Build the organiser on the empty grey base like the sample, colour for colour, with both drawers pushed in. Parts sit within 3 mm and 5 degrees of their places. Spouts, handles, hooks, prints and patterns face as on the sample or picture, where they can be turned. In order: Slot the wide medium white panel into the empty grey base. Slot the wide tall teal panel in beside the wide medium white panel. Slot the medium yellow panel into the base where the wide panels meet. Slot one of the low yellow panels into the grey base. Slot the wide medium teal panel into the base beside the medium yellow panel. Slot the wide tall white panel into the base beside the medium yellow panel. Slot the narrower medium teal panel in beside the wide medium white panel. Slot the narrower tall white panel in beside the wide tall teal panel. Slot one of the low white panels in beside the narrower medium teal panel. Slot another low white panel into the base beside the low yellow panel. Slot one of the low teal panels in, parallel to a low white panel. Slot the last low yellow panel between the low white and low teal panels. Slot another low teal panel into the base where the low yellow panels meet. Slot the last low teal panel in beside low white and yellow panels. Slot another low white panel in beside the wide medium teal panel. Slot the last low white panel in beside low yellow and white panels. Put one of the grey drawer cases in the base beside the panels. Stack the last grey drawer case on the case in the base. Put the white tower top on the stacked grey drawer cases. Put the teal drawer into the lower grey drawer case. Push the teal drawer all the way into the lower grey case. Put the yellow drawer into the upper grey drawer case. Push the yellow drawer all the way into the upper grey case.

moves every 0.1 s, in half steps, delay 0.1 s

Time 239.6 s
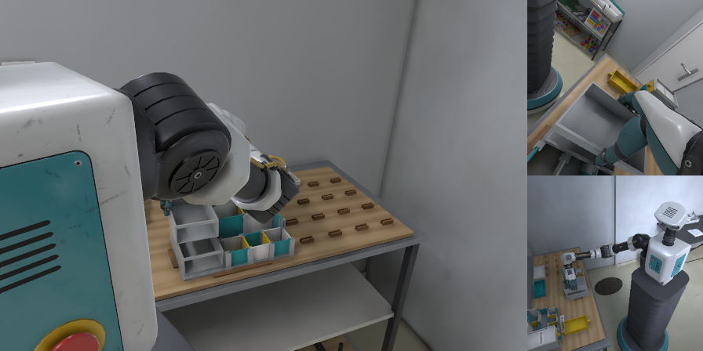C526 R459635465499600500408499461096t516489623i521606623m504605625r487604622l472601604e505584402

R500542498
R500522496
R500506498t497520503
hold
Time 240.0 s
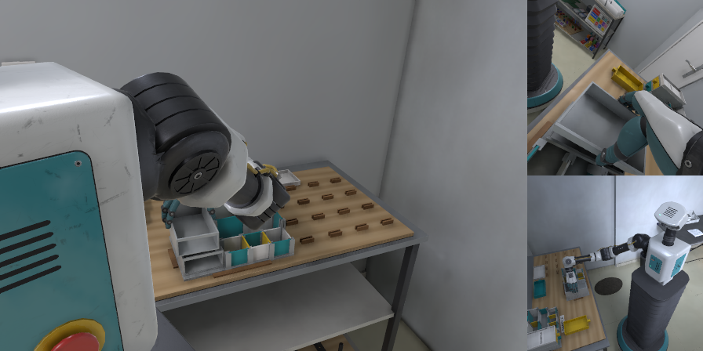C526 R459643465500600500408499461096t516489623i521606623m504605625r487604622l472601604e501587401

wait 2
R500494496
R502494496500498500500
R508494499502496498500
R514494501502496498500
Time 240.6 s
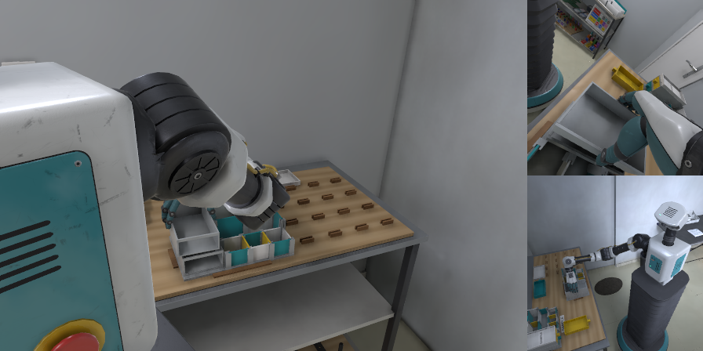C526 R459643465500600500408500460096t515489623i521606623m504605625r487604622l472601604e500587401

R512498501
R508500499500498500500
R502504496
R500504496
